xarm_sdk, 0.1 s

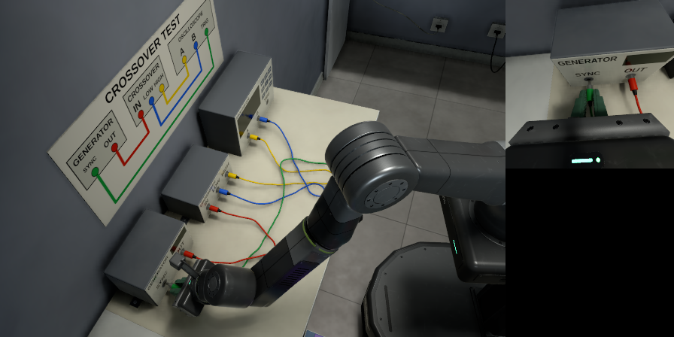R 802 179 47, 66 -22 -72, -32 -95 0, 12. Camera 522 497 938, 12 -59 -80, -99 -8 -9
arm.set_servo_cartesian([801.9, 179.5, 47.4, -179.8, -44.1, -18.6])
arm.set_gripper_position(96)

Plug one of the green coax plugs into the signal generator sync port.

arm.set_servo_cartesian([809.4, 177.7, 47.4, -179.8, -44.1, -18.5])
arm.set_gripper_position(0)
